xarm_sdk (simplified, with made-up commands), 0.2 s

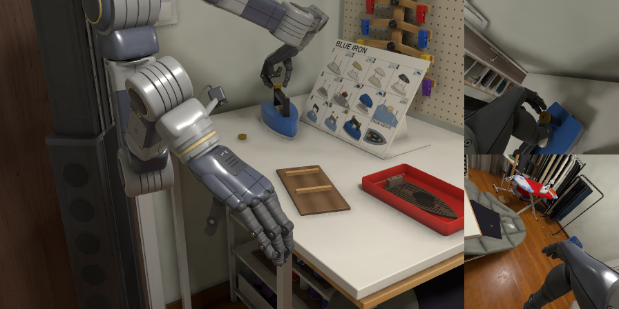R 302 -420 1040, 0 0 -100, 94 -34 0, 96, tips 15 -12 123, 21 106 124, 4 106 125, -13 107 122, -28 104 102. L 262 634 952, 0 -1 -100, 100 4 0, 30, tips 15 -24 125, 23 -69 126, 6 -69 126, -10 -40 66, -21 -39 60. Base. Camera 394 -1030 1441, -16 90 -41, 99 16 -4
right.set_servo_cartesian([302.0, -419.6, 1040.0, 179.9, -0.1, 70.1])
right.set_gripper_position(850)
right.move_thumb(14.9, -12.0, 123.1)
right.move_index(21.1, 105.6, 124.2)
right.move_middle(3.9, 106.3, 125.3)
right.move_ring(-12.5, 106.7, 121.6)
right.move_little(-28.2, 104.4, 102.2)
left.set_servo_cartesian([262.3, 634.2, 951.9, -179.9, 0.3, 92.1])
left.set_gripper_position(269)
left.move_thumb(15.0, -23.9, 124.7)
left.move_index(23.5, -69.4, 125.6)
left.move_middle(5.8, -69.3, 125.7)
left.move_ring(-9.8, -39.7, 66.0)
left.move_little(-21.2, -38.9, 59.6)
base.move(0.0, 0.0, 0.0)

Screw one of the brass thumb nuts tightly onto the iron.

right.set_servo_cartesian([301.9, -419.8, 1040.0, 179.8, -0.1, 70.1])
left.set_servo_cartesian([262.4, 634.4, 950.2, -179.9, 0.3, 92.1])
left.set_gripper_position(270)
left.move_thumb(14.8, -24.0, 124.2)
left.move_index(23.5, -68.6, 125.6)
left.move_middle(5.8, -69.2, 125.6)
left.move_ring(-9.9, -39.7, 65.9)
left.move_little(-20.9, -38.8, 59.7)
